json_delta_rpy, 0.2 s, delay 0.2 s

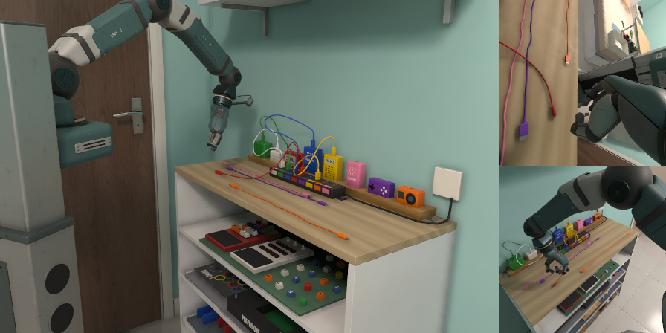R 556 -145 95, 21 31 -93, -94 -21 -28, 9, tips 17 30 107, 18 64 108, 6 43 74. Base. Camera -671 -816 376, 89 39 -24, 41 -91 1

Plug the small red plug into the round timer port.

{"arm": {"position": {"x": 3.9, "y": 3.6, "z": -17.2}, "rotation": {"roll": -3.2, "pitch": 4.3, "yaw": -6.3}, "grip": 0.10}}
